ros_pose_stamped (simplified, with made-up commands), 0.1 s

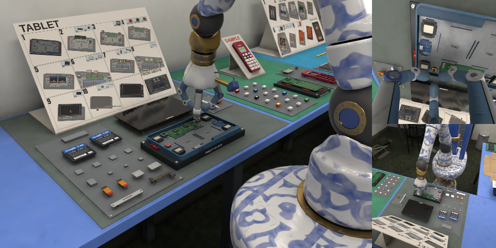R 491 -83 46, 18 -9 -98, 34 94 -2, 19, tips 0 -18 133, 15 9 133, -15 9 133. Base. Camera -84 497 419, 65 -61 -45, -68 -73 -1
pose: {position: {x: 0.4909, y: -0.0828, z: 0.0463}, orientation: {x: 0.172, y: 0.980, z: -0.028, w: 0.099}}
gripper: {position: 0.0194}
thumb: {thumb_x: 0.0000, thumb_y: -0.0177, thumb_z: 0.1325}
index: {index_x: 0.0152, index_y: 0.0092, index_z: 0.1326}
middle: {middle_x: -0.0153, middle_y: 0.0086, middle_z: 0.1328}
base: {forward: 0.0000, left: 0.0000, turn_left: 0.000}

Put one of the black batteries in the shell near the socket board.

pose: {position: {x: 0.4999, y: -0.0615, z: 0.0466}, orientation: {x: 0.154, y: 0.984, z: -0.028, w: 0.088}}
gripper: {position: 0.0449}
thumb: {thumb_x: 0.0000, thumb_y: -0.0321, thumb_z: 0.1351}
index: {index_x: 0.0290, index_y: 0.0163, index_z: 0.1352}
middle: {middle_x: -0.0291, middle_y: 0.0168, middle_z: 0.1353}
base: {forward: 0.0000, left: 0.0001, turn_left: 0.001}
